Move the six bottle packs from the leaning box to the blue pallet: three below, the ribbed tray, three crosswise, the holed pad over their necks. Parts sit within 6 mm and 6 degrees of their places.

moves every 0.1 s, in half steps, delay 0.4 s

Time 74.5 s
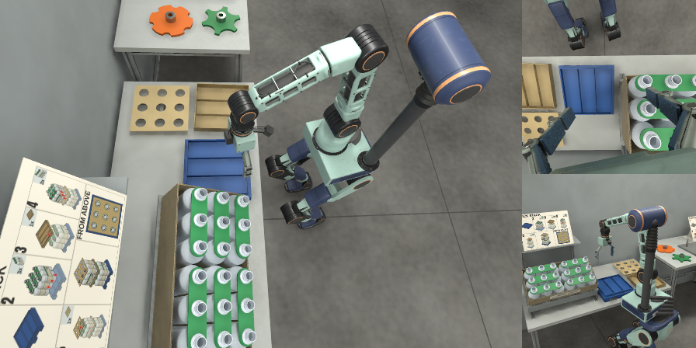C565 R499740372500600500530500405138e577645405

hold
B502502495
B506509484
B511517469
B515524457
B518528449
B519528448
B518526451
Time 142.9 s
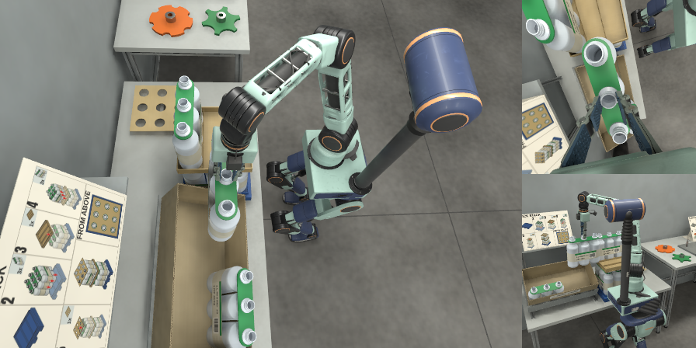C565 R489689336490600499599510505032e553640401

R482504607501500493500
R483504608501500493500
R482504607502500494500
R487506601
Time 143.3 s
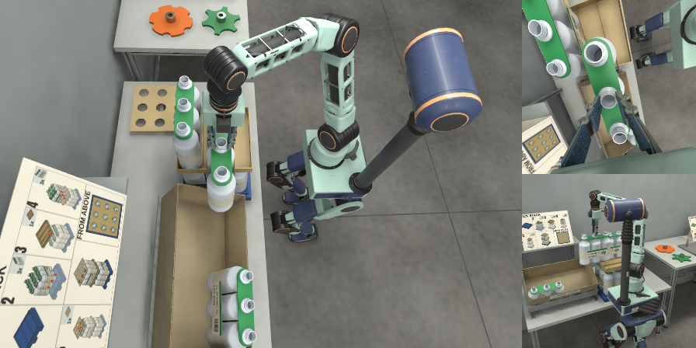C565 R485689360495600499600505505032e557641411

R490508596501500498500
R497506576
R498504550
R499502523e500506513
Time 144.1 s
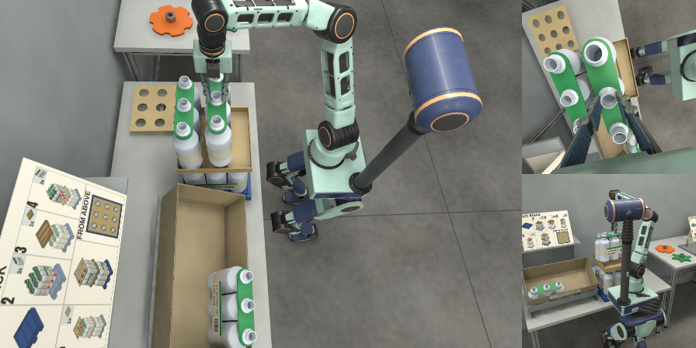C565 R479692400501600499600499505032e559645427

R486508501499500502500
R476516504499502504500
R480522502
R493524499
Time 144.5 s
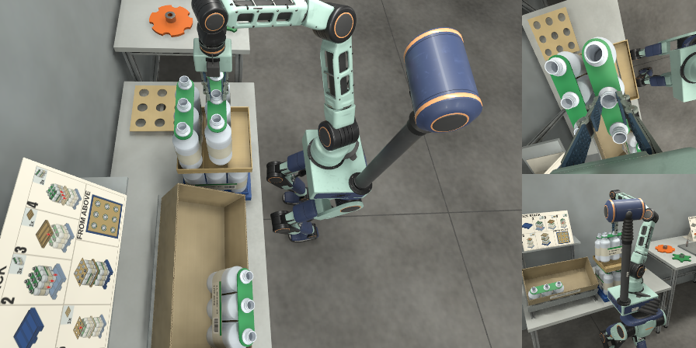C565 R479692401501600500600499505032e559646428

R497528500
R499528502
R502524501
R501522498
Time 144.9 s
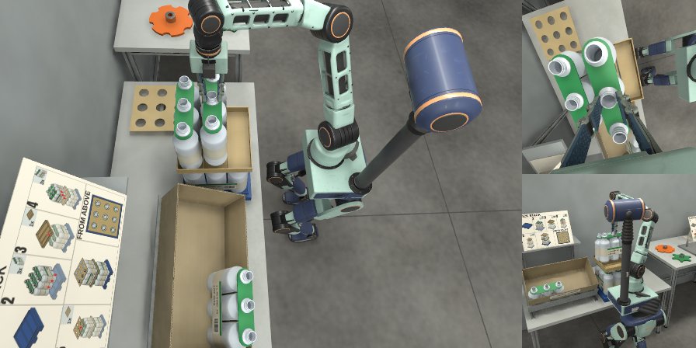C565 R476695401499600499600501504032e557647429

R501512498
R500504500
hold
hold
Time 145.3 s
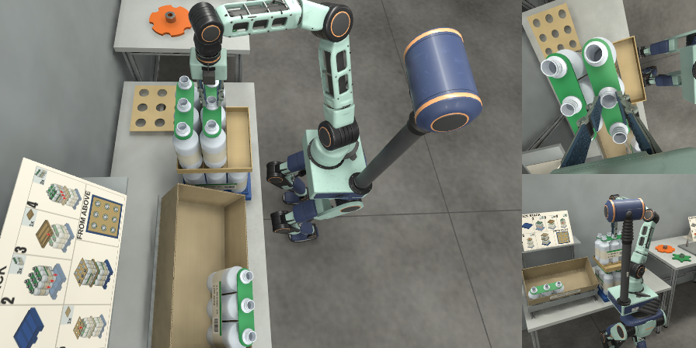C565 R475702401499600499600501504032e558647431

R500500500500500500523
hold
hold
hold
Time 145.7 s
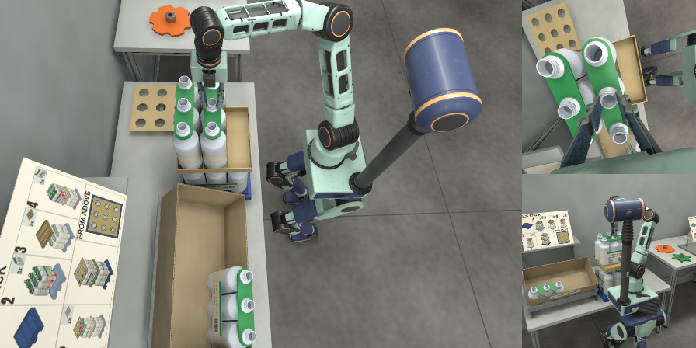C565 R475703401499600499600501504032e558648431

hold
hold
hold
hold
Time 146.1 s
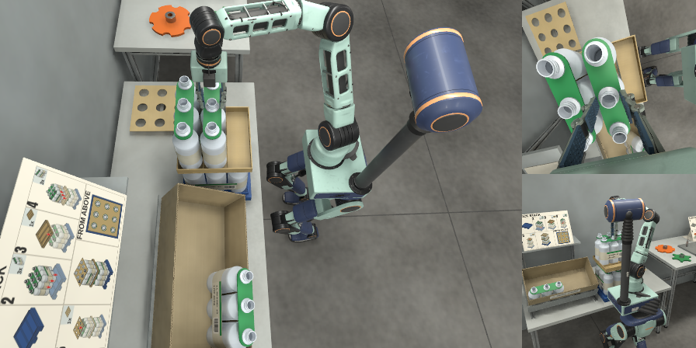C565 R475703401499600499600501504053e558648431

Re497506510
Re489516522
Re485522527
R500494500e486518520
R500474500e494500498
R501452493
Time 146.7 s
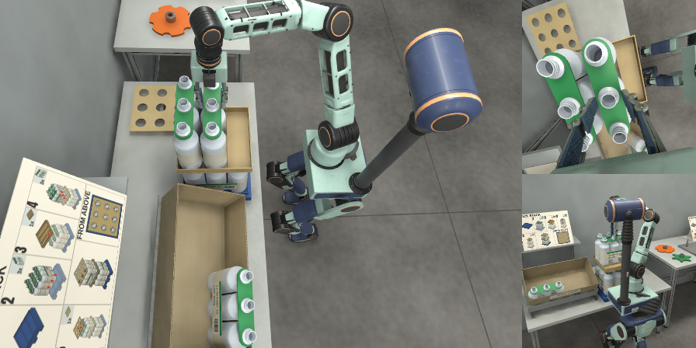C565 R475703401499600499600501504055e558648432

R501440470500498503500
R502444447501500506500
R504466420499500507500
R505492400500500510500
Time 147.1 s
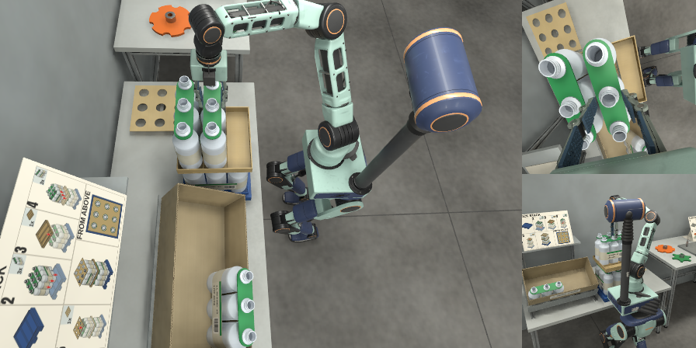C565 R475702401499600499600501504055e555651435

R506508396500500510500
R510514394500500510500
R516522399498500512500e507488470
R521530403498498512500e512488473
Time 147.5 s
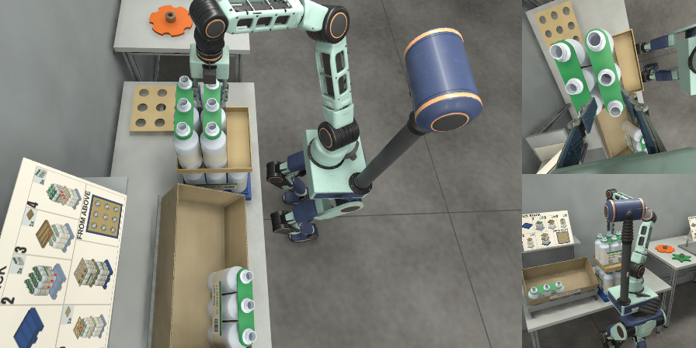C565 R476690390495600499600505505055e555647427

R526538410498498512500e516486474
R532546412498500512500
R536552416497500510500
R538556420497500510500
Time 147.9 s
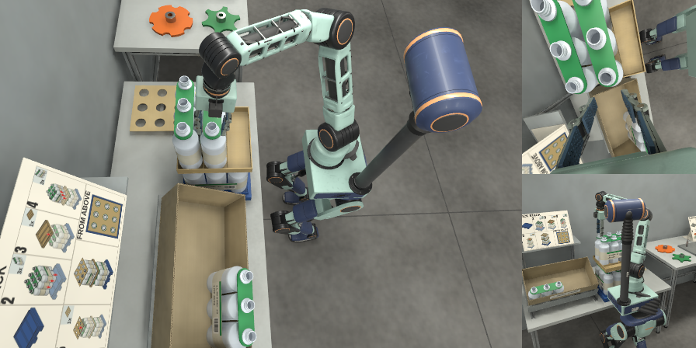C565 R478692370488599500599512505055e556643419

R537556424497500510500
R540558421500498510500
R540558421500498510500
R536554426497500510500e517490452
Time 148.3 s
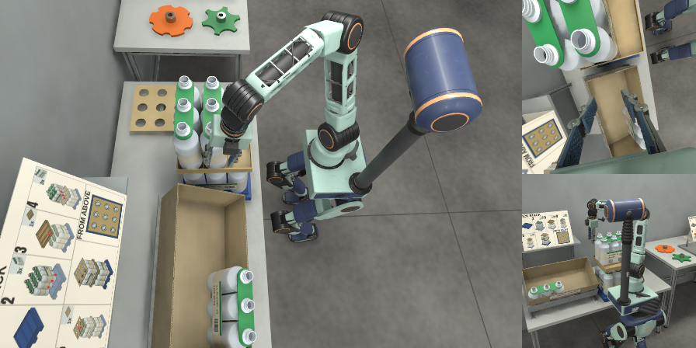C565 R485703347479598499598521505055e560640412

R530544439496500507500e516494456
R524534452498498506500e524494452
R520530457498498506500e523496457
R520530457498500506500e497500472
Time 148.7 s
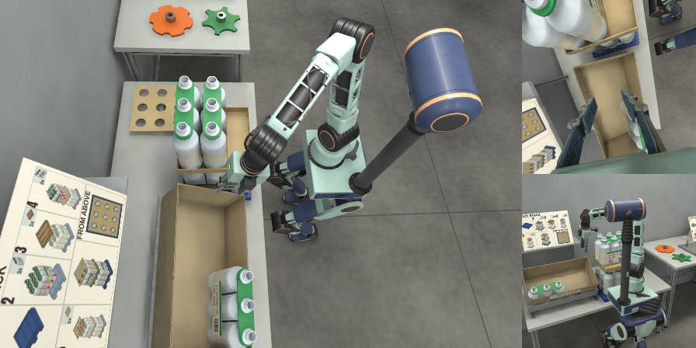C565 R494716330472596499596528505055e565637401

R520530454498500506500
R522534451498500506500
R524536449499500507500
R531546435499498507500
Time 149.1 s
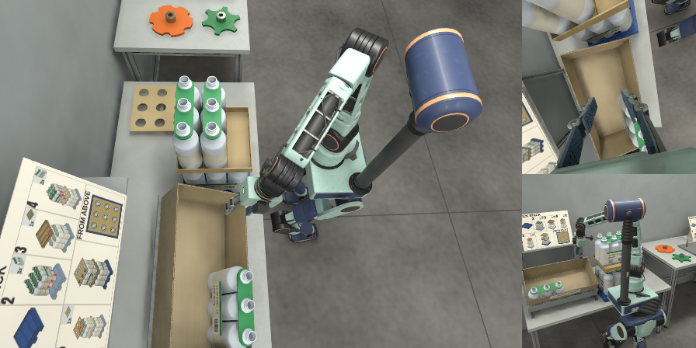C565 R500724318466594498594534505055e570635390

R537552424498498509500
R541556419500500510500
R539556418500500510500
R533554413498498509500
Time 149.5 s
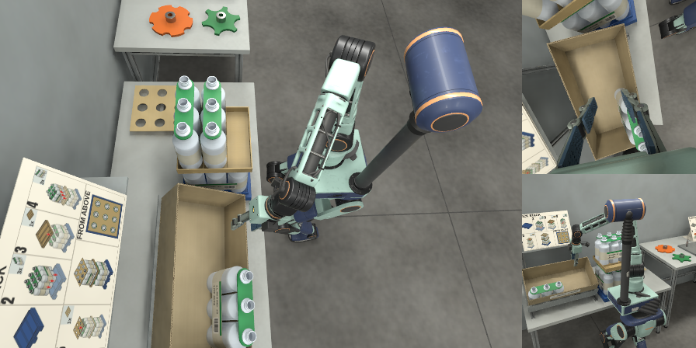C565 R505732308462592498592538505055e561637387

R526548412496498507500
R521544406498498506500
R511538402e472560412
R501532405497500503500e478562420
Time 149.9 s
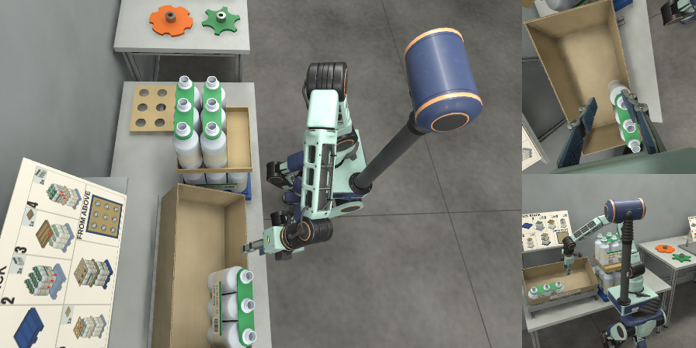C565 R513744291455590498589545505055e547644372

R495526412e486558429
R495516434
R496510455
R497502479
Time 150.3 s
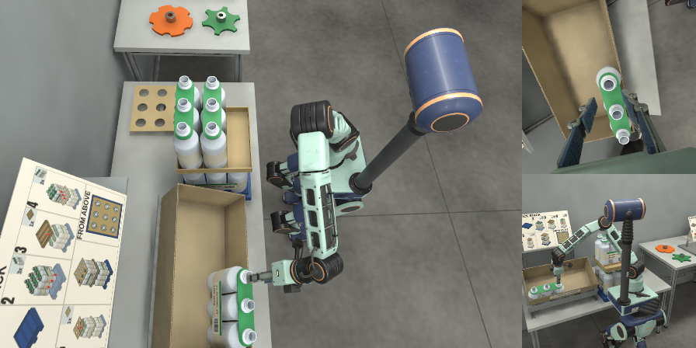C565 R518754270452587498587548505055e540656351

hold
R500498500
hold
R498502499
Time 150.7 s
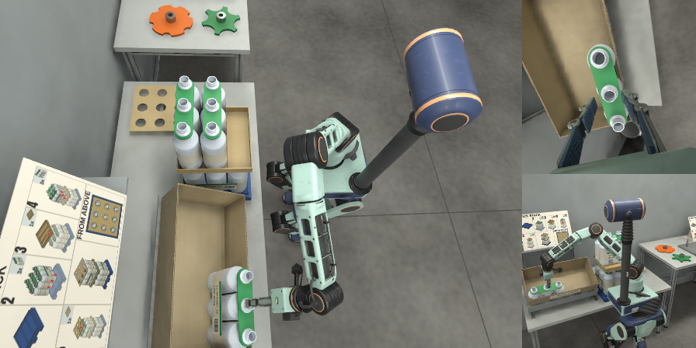C565 R517759255451587498587549505055e538667339

R493512499
R487524500
R483532499
R482532500
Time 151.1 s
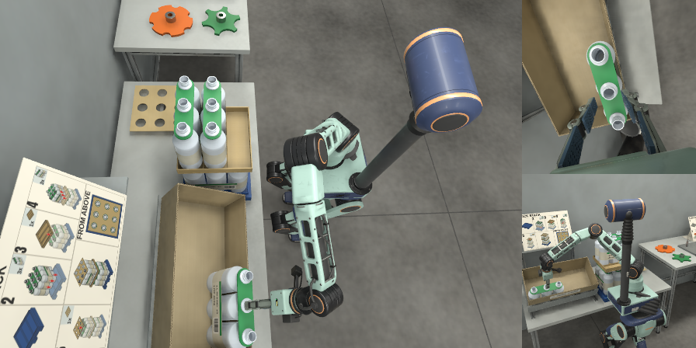C565 R517759255451587497587549505055e538667338

R484528500
R488520498
hold
hold
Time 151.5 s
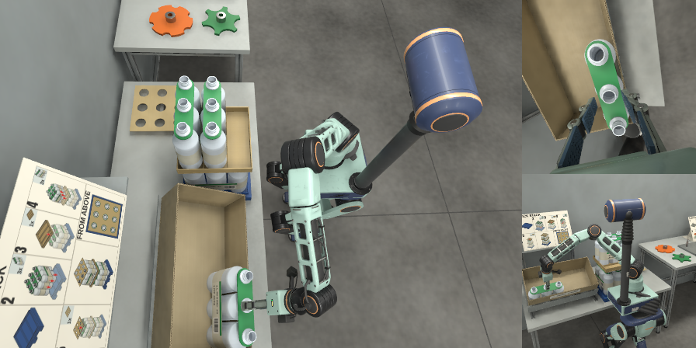C565 R514764255451587497587549505055e537669337

R500500500
hold
R500502500500500500460
R502500501500500500460
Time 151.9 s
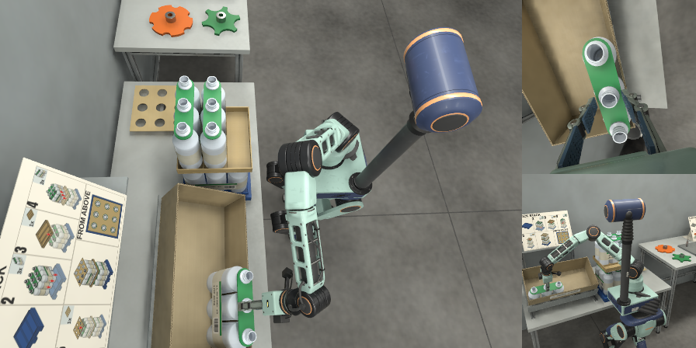C565 R512768254451587497587549505055e535671336

R502500501500500500460
R500500500500500500460
R498500499500500500468
hold
hold
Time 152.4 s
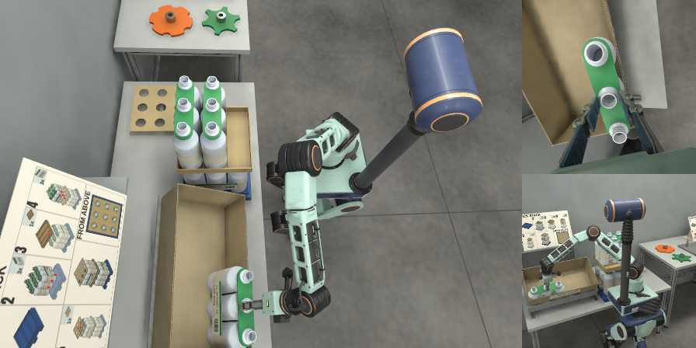C565 R512768254451587497587549505036e535671336

Re485512503
Re475520505
Re475518505
R509482502
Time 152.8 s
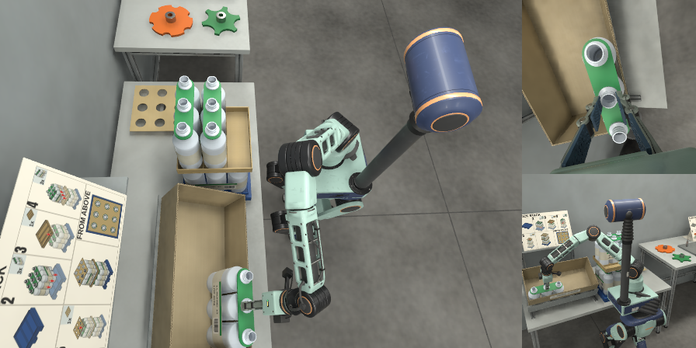C565 R512768254451587497587549505032e535671336

R522460502
R540434502
R551416501
R557404503
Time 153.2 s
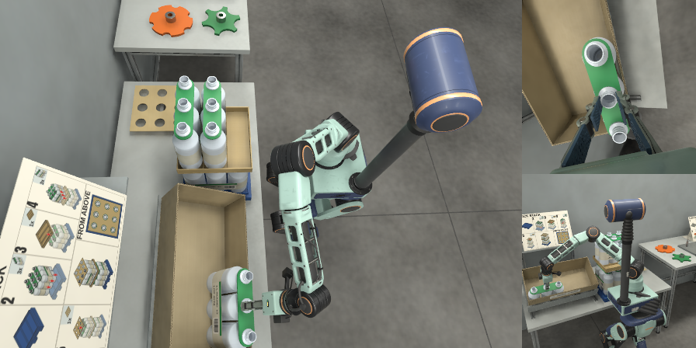C565 R512768254451587497587549505032e531674337

R557402503
R553404508
R548406514501500498500e528468523
R536406532501500496500e518464538
